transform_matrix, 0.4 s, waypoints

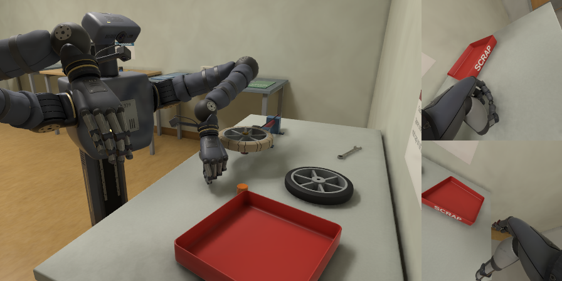R 530 -210 222, 0 0 -100, 100 0 0, 96, tips 15 -12 123, 21 106 124, 4 106 125, -13 107 122, -28 104 102. L 478 89 13, 4 -3 -100, -87 50 -5, 3, tips 17 -34 106, 19 -58 108, 7 -45 65, -10 -42 57, -22 -41 52. Base. Camera 1069 -427 434, -70 62 -35, 66 75 0
right matrix: 0.000 1.000 0.000 0.530 1.000 0.000 0.000 -0.210 0.000 0.000 -1.000 0.222; gripper: 0.096; thumb: 0.015 -0.012 0.123; index: 0.021 0.106 0.124; middle: 0.004 0.106 0.125; ring: -0.013 0.107 0.122; little: -0.028 0.104 0.102
left matrix: -0.496 -0.867 0.039 0.478 -0.868 0.496 -0.026 0.089 0.003 -0.047 -0.999 0.013; gripper: 0.003; thumb: 0.017 -0.034 0.106; index: 0.019 -0.058 0.108; middle: 0.007 -0.045 0.065; ring: -0.010 -0.042 0.057; little: -0.022 -0.041 0.052
base: 0.000 0.000 0.000

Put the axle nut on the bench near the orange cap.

left matrix: -0.493 -0.869 0.043 0.478 -0.870 0.493 -0.027 0.090 0.002 -0.051 -0.999 -0.005; gripper: 0.000; thumb: 0.018 -0.038 0.105; index: 0.019 -0.054 0.106; ring: -0.011 -0.042 0.057; little: -0.021 -0.041 0.052
